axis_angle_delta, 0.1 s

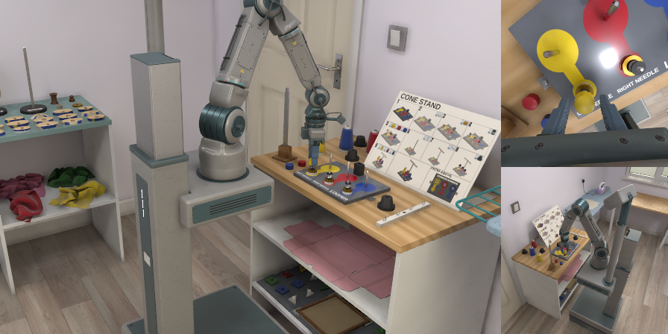R 412 -13 829, 0 0 -100, -47 -88 0, 44. Base. Camera -705 -1329 1524, 50 77 -39, 84 -54 1

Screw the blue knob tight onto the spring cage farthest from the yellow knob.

position: -0.4 2.1 2.6; rotation: 0.00 0.00 1.00 5.5
base: 0.0 0.0 0.0
